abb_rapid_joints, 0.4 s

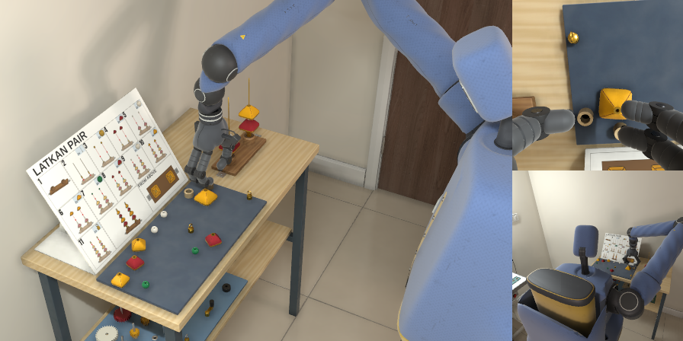R joints 123 22 -122 103 -65 25 86, 757 -67 837, 0 0 -100, 12 99 0, 47, tips 0 -36 158, 15 34 160, -15 34 160. Torso joints 465. Base. Camera -3 1176 1945, 36 -71 -60, -89 -46 1
MoveAbsJ [122.6,21.6,-122.3,103.5,-64.6,24.8,85.7], vmax, fine, tool0;
g_MoveTo 46.7;
Set_thumb [0.0,-35.6,158.3];
Set_index [15.2,33.7,160.0];
Set_middle [-15.2,33.6,159.8];
Set_torso [464.8];
Set_base [0.0,0.0,0.0];

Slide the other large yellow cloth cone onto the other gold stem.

MoveAbsJ [120.9,19.4,-121.4,102.3,-64.0,23.7,87.7], vmax, fine, tool0;
g_MoveTo 46.9;
Set_thumb [0.0,-35.1,158.3];
Set_index [15.2,33.8,159.9];
Set_middle [-15.2,33.7,159.7];
